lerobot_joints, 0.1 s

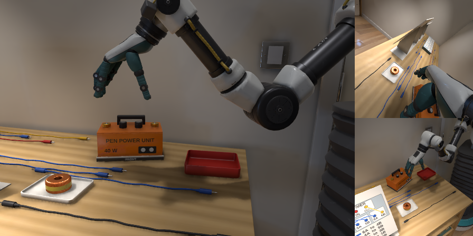R joints 41 1 98 -10 -101 12, 574 -263 1046, 0 0 -100, 96 -29 0, 96, tips 15 -12 123, 21 106 124, 4 106 125, -13 107 122, -28 104 102. Torso joints 379. Base. Camera 539 359 1138, -15 -96 -23, -99 15 3
{"j1.pos": 40.6, "j2.pos": 0.5, "j3.pos": 97.6, "j4.pos": -9.9, "j5.pos": -101.2, "j6.pos": 11.8, "grip.pos": 100, "thumb_x.pos": 15.0, "thumb_y.pos": -12.0, "thumb_z.pos": 123.1, "index_x.pos": 21.1, "index_y.pos": 105.7, "index_z.pos": 124.2, "middle_x.pos": 4.0, "middle_y.pos": 106.2, "middle_z.pos": 125.3, "ring_x.pos": -12.5, "ring_y.pos": 106.7, "ring_z.pos": 121.6, "little_x.pos": -28.1, "little_y.pos": 104.4, "little_z.pos": 102.2, "t1.pos": 378.7, "forward.pos": 0.0, "left.pos": 0.0, "turn_left.pos": 0.0}

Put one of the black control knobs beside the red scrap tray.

{"j1.pos": 40.8, "j2.pos": 0.5, "j3.pos": 98.4, "j4.pos": -9.8, "j5.pos": -101.5, "j6.pos": 11.8, "grip.pos": 100, "thumb_x.pos": 14.9, "thumb_y.pos": -11.9, "thumb_z.pos": 123.1, "index_x.pos": 21.1, "index_y.pos": 105.6, "index_z.pos": 124.3, "middle_x.pos": 3.9, "middle_y.pos": 106.2, "middle_z.pos": 125.3, "ring_x.pos": -12.6, "ring_y.pos": 106.7, "ring_z.pos": 121.6, "little_x.pos": -28.2, "little_y.pos": 104.3, "little_z.pos": 102.2, "t1.pos": 352.5, "forward.pos": -0.1, "left.pos": 0.1, "turn_left.pos": 0.0}
